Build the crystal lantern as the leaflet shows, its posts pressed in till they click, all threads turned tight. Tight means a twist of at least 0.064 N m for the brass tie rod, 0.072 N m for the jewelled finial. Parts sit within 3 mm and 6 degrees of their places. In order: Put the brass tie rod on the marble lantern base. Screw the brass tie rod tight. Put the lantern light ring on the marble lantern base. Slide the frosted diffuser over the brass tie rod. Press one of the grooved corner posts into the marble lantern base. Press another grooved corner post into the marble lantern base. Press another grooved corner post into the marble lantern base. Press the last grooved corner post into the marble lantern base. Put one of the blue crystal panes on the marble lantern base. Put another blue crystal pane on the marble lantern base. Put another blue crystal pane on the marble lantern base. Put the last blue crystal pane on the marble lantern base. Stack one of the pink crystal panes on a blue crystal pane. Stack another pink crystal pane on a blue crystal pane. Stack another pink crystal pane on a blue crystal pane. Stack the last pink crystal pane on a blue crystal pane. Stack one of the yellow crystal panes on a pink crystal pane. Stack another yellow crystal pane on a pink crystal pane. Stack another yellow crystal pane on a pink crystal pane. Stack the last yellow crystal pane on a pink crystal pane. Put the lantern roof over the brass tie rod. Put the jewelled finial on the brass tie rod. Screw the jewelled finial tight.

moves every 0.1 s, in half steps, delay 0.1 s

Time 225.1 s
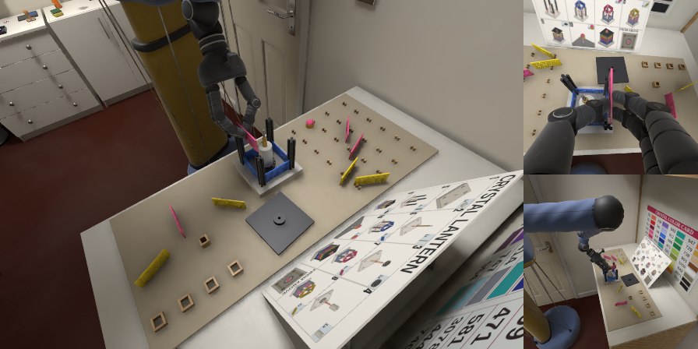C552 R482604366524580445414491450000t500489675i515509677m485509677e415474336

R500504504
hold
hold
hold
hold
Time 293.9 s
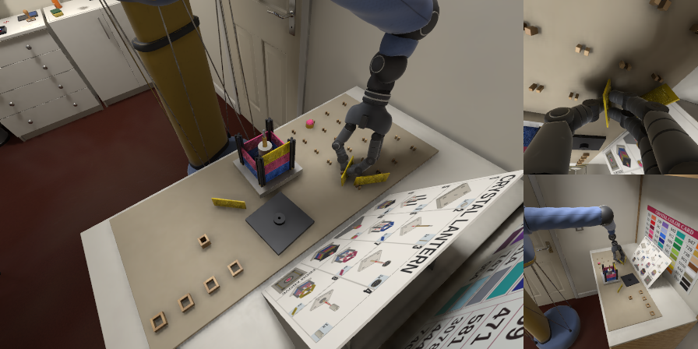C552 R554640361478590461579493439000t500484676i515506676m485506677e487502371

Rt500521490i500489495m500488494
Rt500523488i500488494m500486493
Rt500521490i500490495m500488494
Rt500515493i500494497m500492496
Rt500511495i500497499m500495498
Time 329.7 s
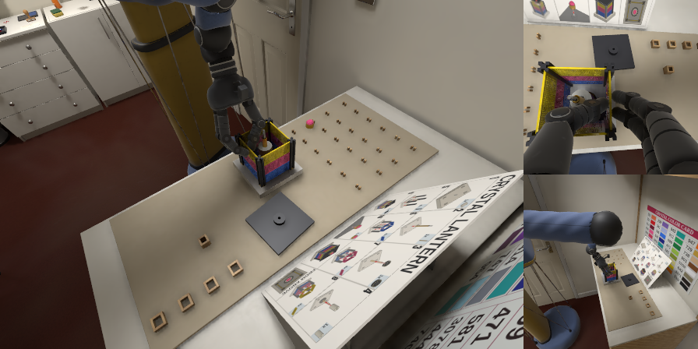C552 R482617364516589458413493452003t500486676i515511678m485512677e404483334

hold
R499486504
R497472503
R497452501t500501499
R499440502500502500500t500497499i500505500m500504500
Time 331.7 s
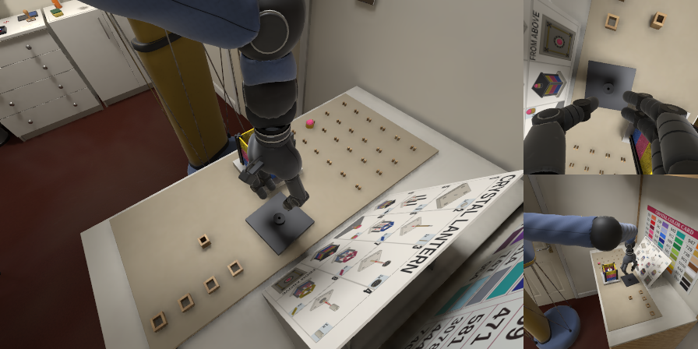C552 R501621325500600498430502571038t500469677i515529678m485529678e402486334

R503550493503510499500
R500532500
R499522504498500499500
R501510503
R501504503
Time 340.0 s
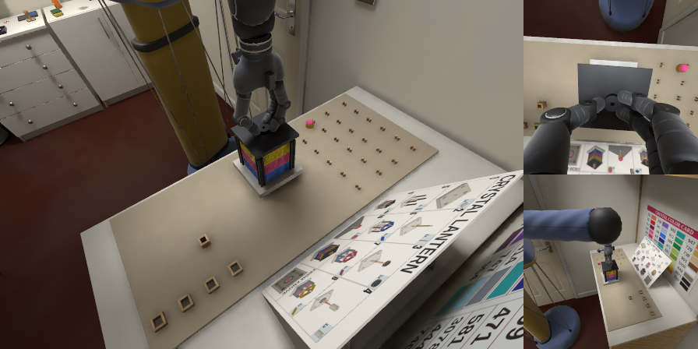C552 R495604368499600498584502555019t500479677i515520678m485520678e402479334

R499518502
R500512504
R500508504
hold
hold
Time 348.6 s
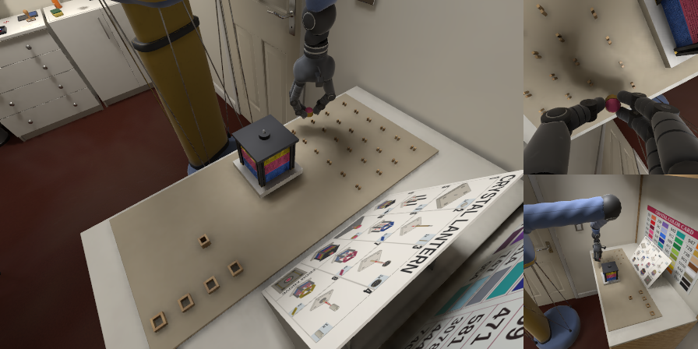C552 R531626409501600500400501498017t500480676i515520678m485520679e462483352

R456442454499444502500
R448440442499432502500e419460465
R442444436500426500500e402476461
R442450436500424500500e404476466
R441452433499422502500e415462477
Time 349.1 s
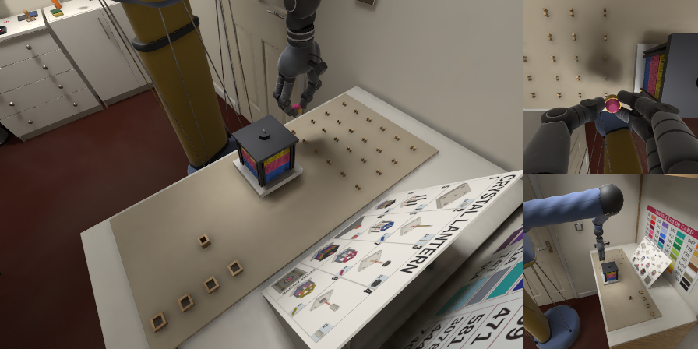C552 R518611395501600500417501444017t500480676i515520678m485520679e443470344

R442454436499422502500e419456483
R445456439499422502500e418458484
R443456438499422502500e413472485
R448462442499430502500e410504481
R454474449499440502500e422514484
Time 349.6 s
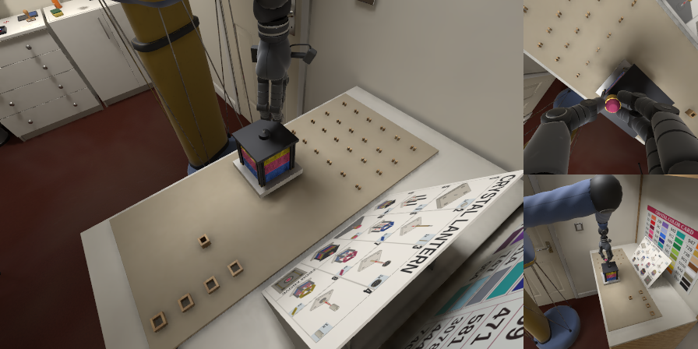C552 R502600377500600500474500403017t500480676i515520678m485520679e420460339

R464492462499454502500e449506493
R478504474499466502500e472506495
R489512489499482502500e485520494
R496514499e490526494
R499514502e490528494
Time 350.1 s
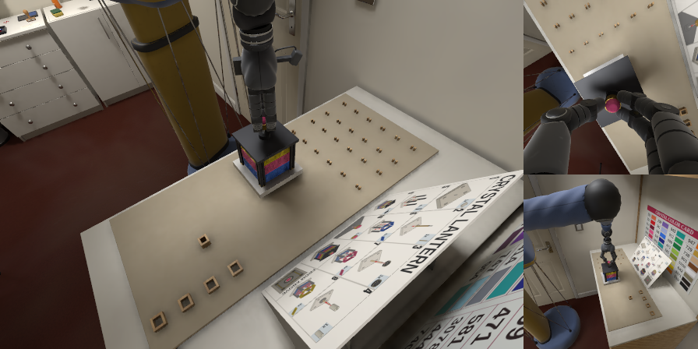C552 R495600369499600500505500400017t500480676i515520678m485520679e407462337

R499506502498500499500e491530494
hold
hold
hold
hold
hold
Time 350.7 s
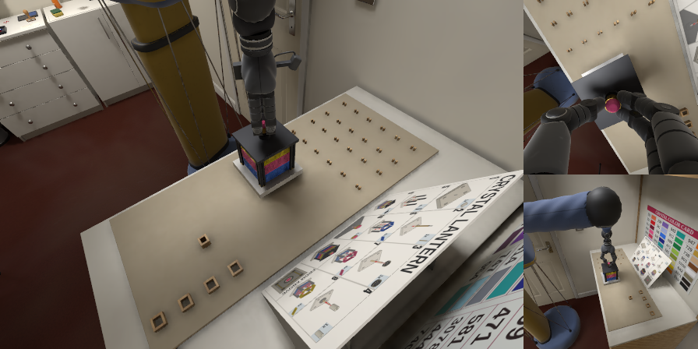C552 R495602369499600500505500400017t500480676i515520678m485520679e406467336

hold
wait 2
R500496504499500502500
R500500504t500507498i500495498m500492497
R501502503
R499504502
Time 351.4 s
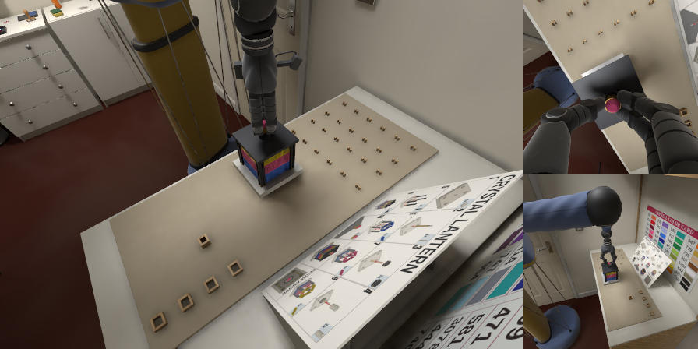C552 R495602369499600499505499400017t500480676i515520678m485520679e407467336

R499504502
R499502504
hold
hold
hold
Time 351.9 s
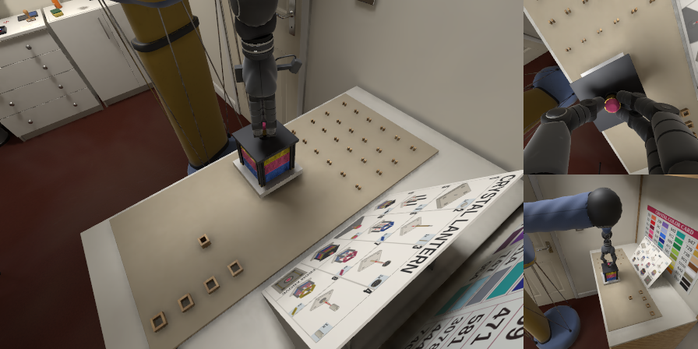C552 R495604369499600499505499400017t500480677i515519677m485519678e407468336

hold
R501498503
hold
R500498504
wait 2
R501498503498526499500t500509497i500495499m500491497
R503498503498556499500t500511496i500494498m500490496
R503498503500580500500i500493498e494514498
R504498501500592500500t500511496m500489496
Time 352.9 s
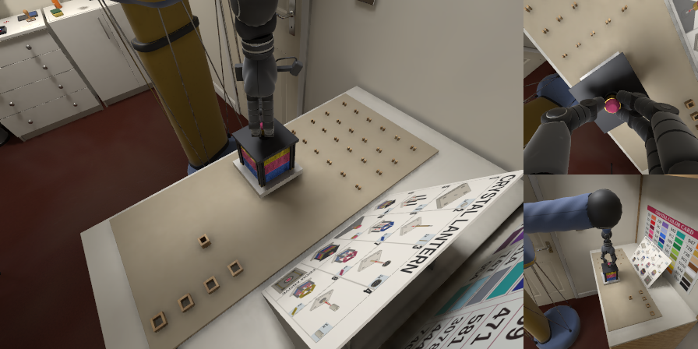C552 R495604369499600499487499401017t500480677i515519677m485520678e407469336

R504498500500598500500
R504498500498600499500e493518497
R503498499497600501500
R503498499499600502500
R503498499500600500500e486522497
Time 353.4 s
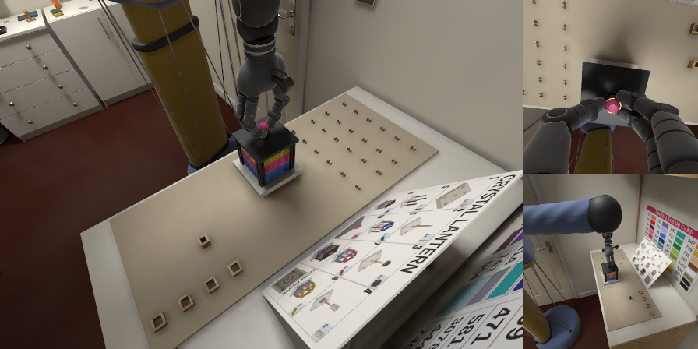C552 R496604368498600500415498447016t500481676i515519677m485520678e406472335

R503498499498600499500
R501498498498600499500e488516497
R500498500500598500500
R500498500500600500500
R500498500498600499500e484516498
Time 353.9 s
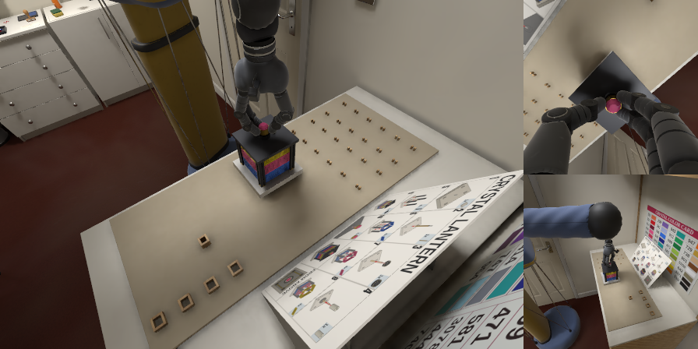C552 R496604368499600501406499534016t500481676i515519678m485520678e404477334

R498498499498598499500
R497496501500598500500
R499498502500600500500e490514498
R499498502500600500500
R499498502498600499500
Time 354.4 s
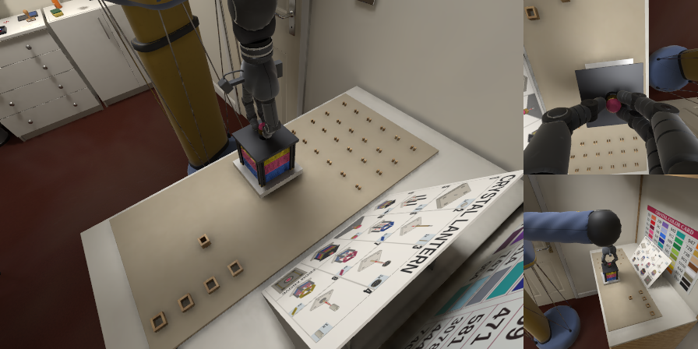C552 R495604367500600501469499595016t500481676i515519678m485520678e400481334

R499498504498600499500e490514498
R499498504500600500500
R499498504500600500500
R499498504500600500500
R500496504498598499500
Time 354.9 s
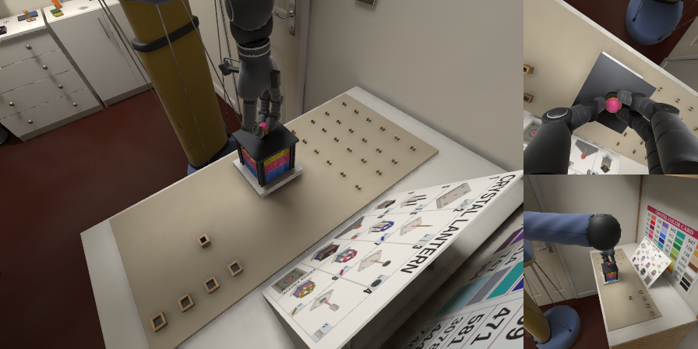C552 R494604367500600500556499583016t500481676i515519678m485519678e399484334

R500496504498598499500
R500496504500596500500
R502498505500596500500e503498499
R502498505500596500500
R502496505498596499500
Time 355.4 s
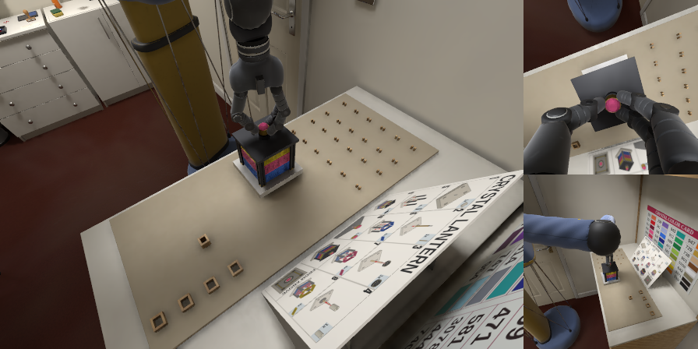C552 R494604368500600499600500509016t500480677i515519677m485519678e398487334

R502496505498598499500e501510498
R502496505500592500500
R502496505500576500500
R503496503499552502500e511472500
R501496503499526502500
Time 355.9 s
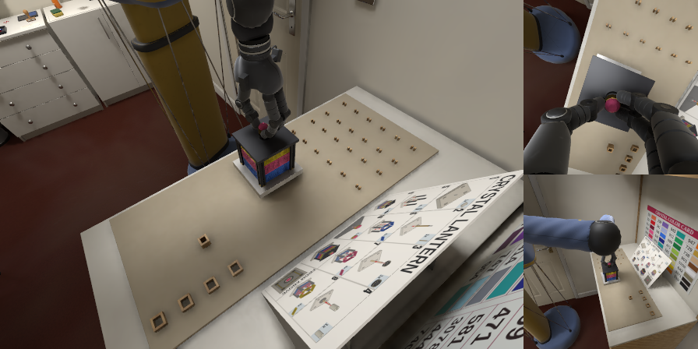C552 R494604369500600499575499434016t500480677i515518677m485518678e399489334

hold
Rt500512495m500492497
hold
Rt500508497i500496499m500495498
R500496504t500502500i500499500m500499500
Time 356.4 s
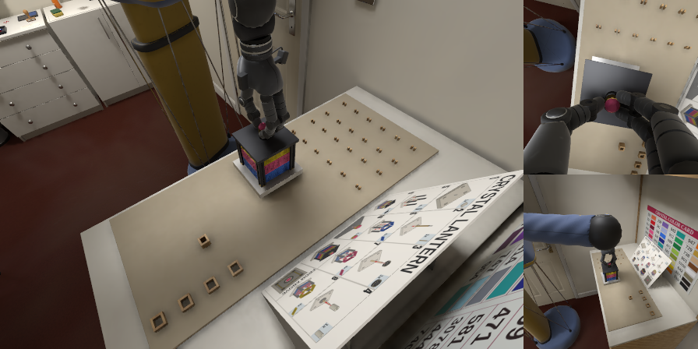C552 R495604369499600499567500425016t500480677i515518677m485518678e401485334

R500496504500498500500t500499500i500501500m500501500
R500496504500496500500t500498500i500502500m500502500
R499498502500488500500t500497500i500504500m500503500
R499498502500470500500t500495500i500506500m500505500
R497498501500450500500t500494499i500506500m500506500e494496500
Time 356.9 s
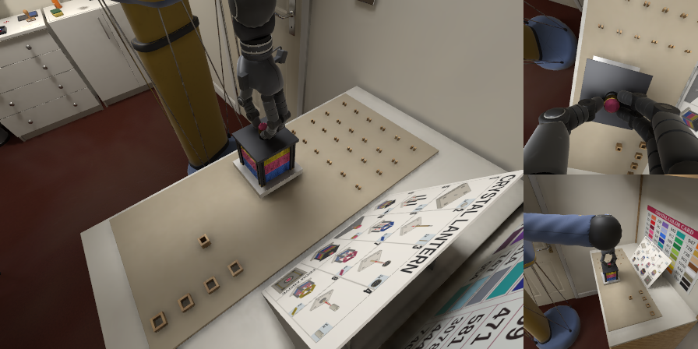C552 R495604369499600499572500430023t500476677i515521678m485521678e401485334

R497498501500428500500t500497499i500504500m500504500
R497496501500410500500e494490500
R497496501500402500500
R500496500501402498500
R500500500500402500500e492494499
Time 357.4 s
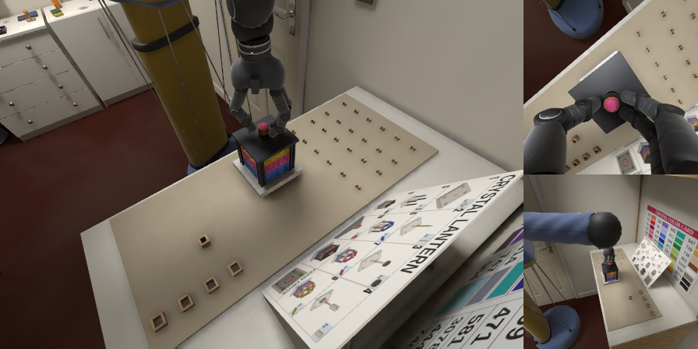C552 R494604368500600499600500497031t500472676i515526678m485526678e400482334

R500498500500402500500
R500498500500400500500e504486501
R502496501500402500500
R502498501500402500500
R502500501500402500500e506492502
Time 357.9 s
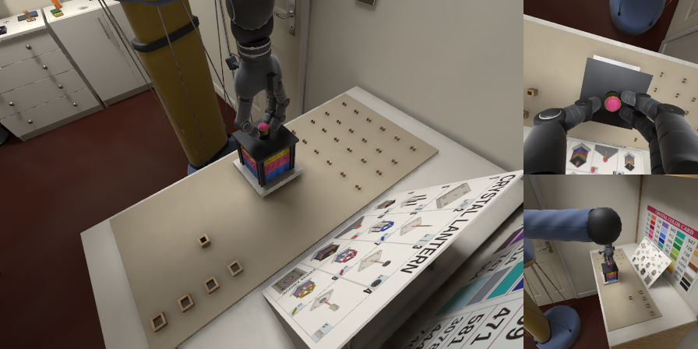C552 R495604367500600500565500576031t500472676i515526678m485526678e400479334

R502496501500402500500
R503496503500402500500
R503496503500402500500e510490502
R503498503500402500500
R502498505500402500500
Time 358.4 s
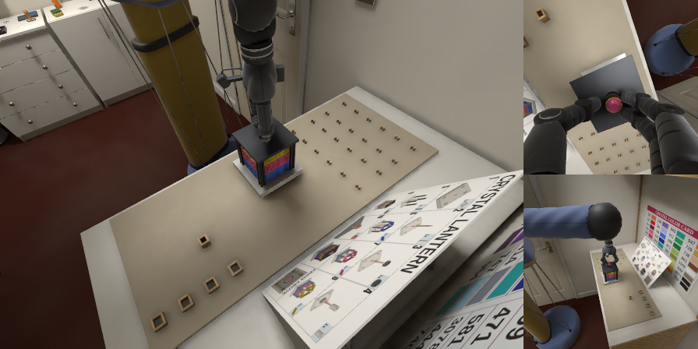C552 R495605367500600501481499598031t500472676i515526678m485526678e402476334

R502498505498400499500e506490502
R502496505498402499500
R501496507500402500500e506486502
R501496507500402500500
R500500506500402500500e508488501
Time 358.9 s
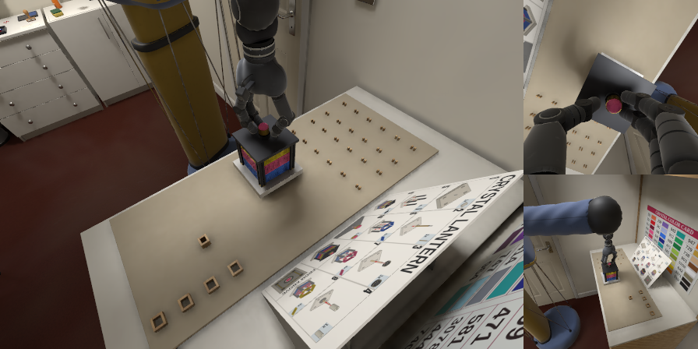C552 R496605367499600500411499545031t500472676i515526678m485526678e405473335

R500498506500402500500
R500498506500402500500e504482501
R498498506500402500500
R499496504500402500500
R498496506500402500500e502488501
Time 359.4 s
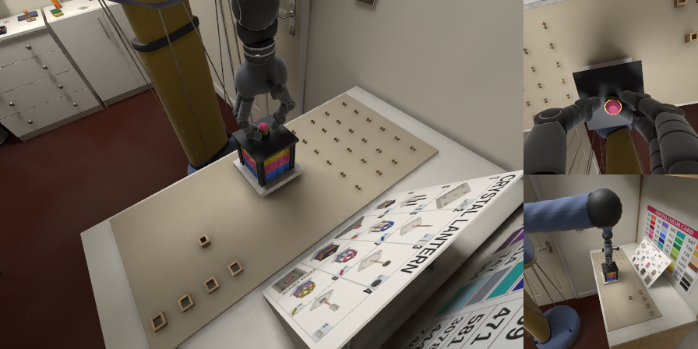C552 R496605368499600500409499458031t500472676i515526678m485526678e408468336

R498498506500402500500
R498498506500402500500e504486501
R498498506502402501500m500499500
R499496504502414501500t500504500i500496500m500495500e492500499
R497496503501432498500e484522496
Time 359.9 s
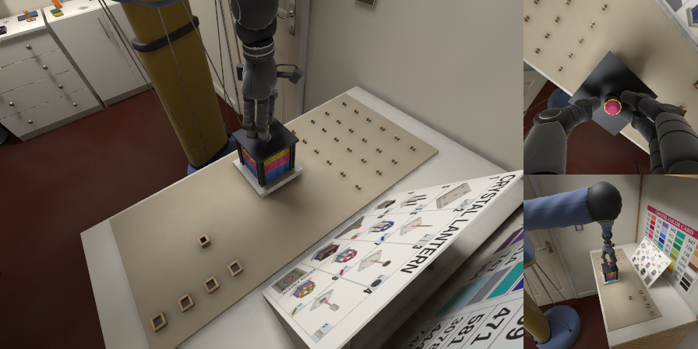C552 R496605369499600500476499403031t500472676i515526678m485526678e410464336

R497496503500458500500t500504500m500495500
R499498502500482500500t500504500i500496500m500495500
Rt500504500i500496500m500495500
R500496504t500504500i500496500m500495500
Rt500499500i500496500m500500499
